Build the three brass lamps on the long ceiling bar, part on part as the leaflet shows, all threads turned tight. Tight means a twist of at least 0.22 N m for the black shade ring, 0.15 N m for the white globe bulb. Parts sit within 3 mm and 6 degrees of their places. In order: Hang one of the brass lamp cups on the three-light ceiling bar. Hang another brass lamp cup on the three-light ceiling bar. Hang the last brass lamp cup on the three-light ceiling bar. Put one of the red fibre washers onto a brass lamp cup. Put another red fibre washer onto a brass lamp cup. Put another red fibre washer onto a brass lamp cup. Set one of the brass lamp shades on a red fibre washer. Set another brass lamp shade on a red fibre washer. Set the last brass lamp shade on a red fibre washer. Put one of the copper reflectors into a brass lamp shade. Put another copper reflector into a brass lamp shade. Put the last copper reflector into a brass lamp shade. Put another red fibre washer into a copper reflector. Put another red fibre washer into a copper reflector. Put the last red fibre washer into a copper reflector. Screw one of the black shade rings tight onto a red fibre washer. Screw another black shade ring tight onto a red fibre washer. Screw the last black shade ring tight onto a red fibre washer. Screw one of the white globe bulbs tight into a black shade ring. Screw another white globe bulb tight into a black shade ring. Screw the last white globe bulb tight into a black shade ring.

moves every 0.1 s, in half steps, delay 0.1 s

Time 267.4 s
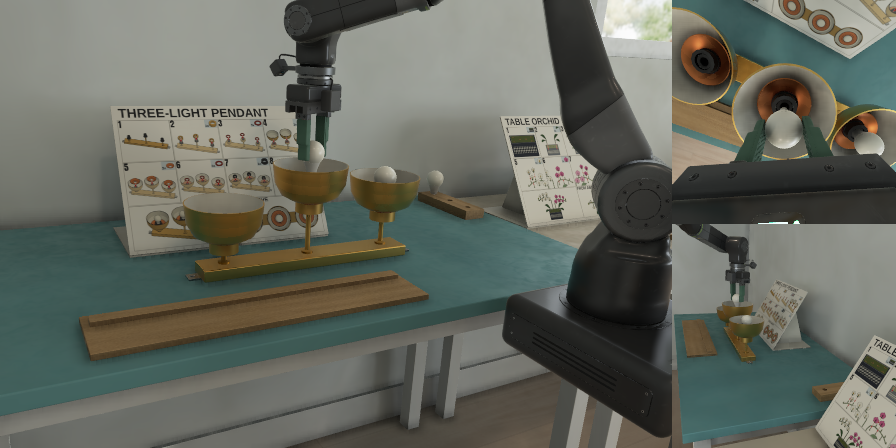C518 R488558525501600500554500584043e561460485

R503498500499500502497
R502500501500500503497
R500504503502500501497
R500508503500500500497
R500512503500500500497
R502514501500500500497
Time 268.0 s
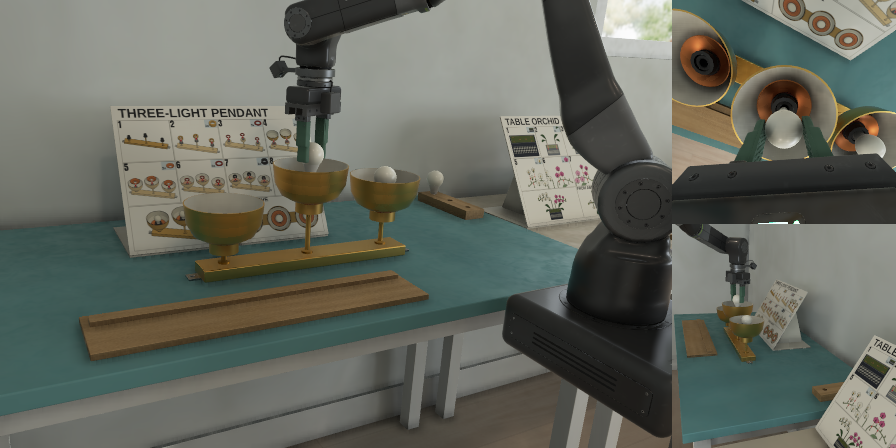C518 R487559526500600500554500584043e560460485

R503514500500500500497
R503510500500526500497
R503504500500574500497
R503500500500608500500
R503500500500620500500
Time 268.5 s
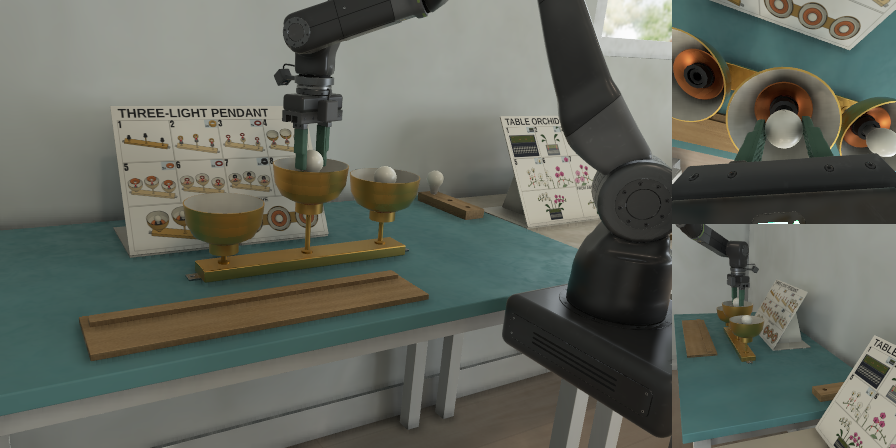C518 R487562526500600500572500569043e559461486

R503500500500620500500
R503500500500620500500
R503500500500622500500
R503500500500622500500
R503500500500620500500
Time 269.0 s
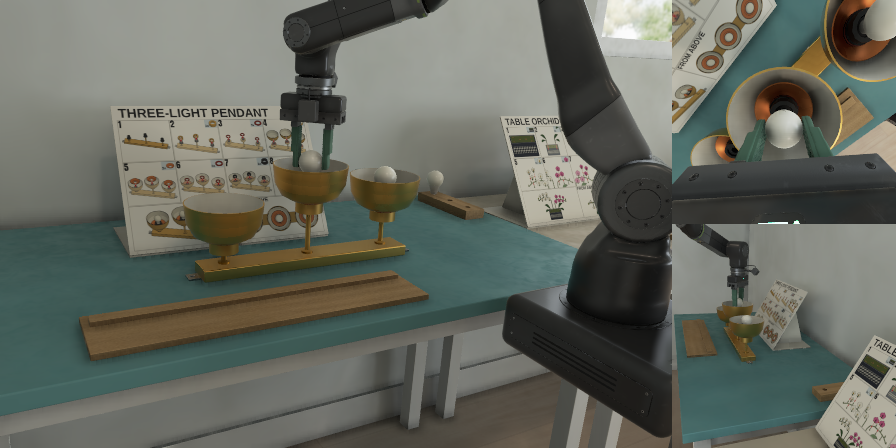C518 R487563526500600500594500467043e559461486

R503500500500620500500
R503500500500620500500
R503500500500622500500
R503500500500622500500
R503500500500620500500
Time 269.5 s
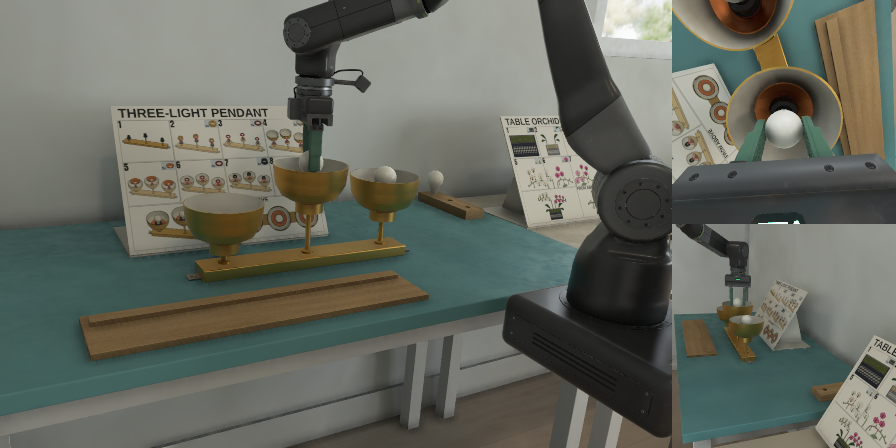C518 R487563526500600500512500401043e559461486

R503500500500620500500
R503500500500620500500
R503500500500622500500
R503500500500622500500
R503500500500620500500
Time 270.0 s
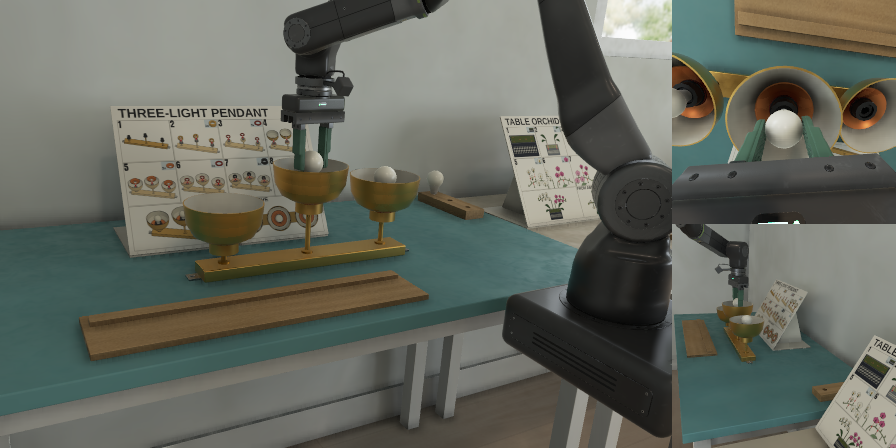C518 R487563526500600500423500436043e559461486

R503500500500620500500
R503500500500620500500
R503500500500622500500
R503500500500622500500
R503500500500620500500
